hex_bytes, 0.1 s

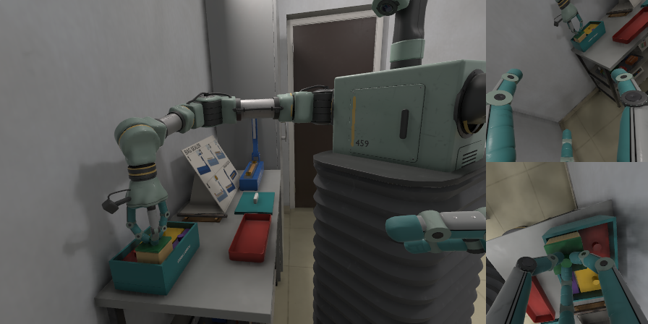R -235 301 524, 0 100 -2, -54 2 84, 11, tips 0 -14 146, 12 6 145, -11 6 145. L 159 167 181, -83 43 36, 44 10 89, 142, tips 0 82 147, 71 -41 147, -71 -41 147. Base. Camera 1279, -1 24 97, 100 6 0

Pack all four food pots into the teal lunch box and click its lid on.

80180081F800800800F33800800800800800800800800800800800800800800800000800800800800800800800800800800800800
